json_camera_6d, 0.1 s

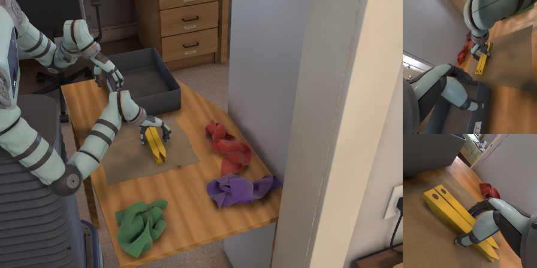R -154 18 1663, 0 78 63, 94 -22 26, 58, tips 12 4 105, 18 74 106, 3 74 106. L -310 -161 1687, 0 78 63, -95 -19 24, 52, tips 13 -7 104, 18 -72 106, 4 -72 105. Base. Camera 1877, 0 -78 -63
{"right": {"position": [-0.154, 0.018, 1.663], "rotation": [-0.342, -0.590, 0.731, 0.940, -0.216, 0.265], "gripper": 0.058, "thumb": [0.012, 0.004, 0.105], "index": [0.018, 0.074, 0.106], "middle": [0.003, 0.074, 0.106]}, "left": {"position": [-0.310, -0.161, 1.687], "rotation": [-0.309, 0.595, -0.743, -0.951, -0.194, 0.240], "gripper": 0.052, "thumb": [0.013, -0.007, 0.104], "index": [0.018, -0.072, 0.106], "middle": [0.004, -0.072, 0.105]}, "base": [0.000, 0.000, 0.000]}

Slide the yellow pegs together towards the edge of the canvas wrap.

{"right": {"position": [-0.155, 0.021, 1.665], "rotation": [-0.342, -0.591, 0.731, 0.940, -0.216, 0.265], "gripper": 0.058, "thumb": [0.012, 0.004, 0.105], "index": [0.018, 0.075, 0.106], "middle": [0.003, 0.075, 0.106]}, "left": {"position": [-0.310, -0.161, 1.687], "rotation": [-0.308, 0.594, -0.743, -0.951, -0.194, 0.240], "gripper": 0.052, "thumb": [0.013, -0.007, 0.104], "index": [0.018, -0.072, 0.106], "middle": [0.004, -0.072, 0.105]}, "base": [0.000, 0.000, 0.000]}
